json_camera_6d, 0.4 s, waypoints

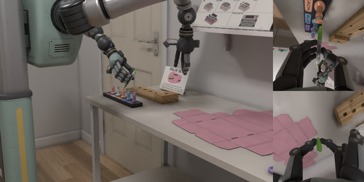R 208 -90 1528, 0 94 33, -8 -33 94, 5, tips 0 -12 144, 23 89 140, 0 10 145, -23 78 145. L -34 -65 1693, 54 75 -37, 70 -17 69, 6, tips 0 13 144, 23 -11 146, 0 -11 146, -23 -10 146. Base. Camera 448, -1 -97 -23
{"right": {"position": [0.208, -0.090, 1.528], "rotation": [-0.997, 0.030, -0.074, -0.080, -0.328, 0.941], "gripper": 0.005, "thumb": [0.000, -0.012, 0.144], "index": [0.023, 0.089, 0.140], "middle": [0.000, 0.010, 0.145], "ring": [-0.023, 0.078, 0.145]}, "left": {"position": [-0.034, -0.065, 1.693], "rotation": [-0.458, 0.637, 0.620, 0.705, -0.166, 0.690], "gripper": 0.006, "thumb": [0.000, 0.013, 0.144], "index": [0.023, -0.011, 0.146], "middle": [0.000, -0.011, 0.146], "ring": [-0.023, -0.010, 0.146]}, "base": [0.000, 0.000, 0.000]}

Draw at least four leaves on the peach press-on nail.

{"right": {"position": [0.208, -0.090, 1.528], "rotation": [-0.997, 0.030, -0.074, -0.080, -0.328, 0.941], "gripper": 0.000, "thumb": [0.000, 0.017, 0.126], "index": [0.023, 0.090, 0.139], "middle": [0.000, -0.036, 0.107], "ring": [-0.023, 0.078, 0.145]}, "left": {"position": [-0.038, -0.065, 1.692], "rotation": [-0.456, 0.638, 0.621, 0.705, -0.167, 0.689], "gripper": 0.000, "thumb": [0.000, -0.017, 0.127], "index": [0.023, 0.007, 0.137], "middle": [0.000, 0.009, 0.136], "ring": [-0.023, 0.010, 0.135]}, "base": [0.000, 0.000, 0.000]}
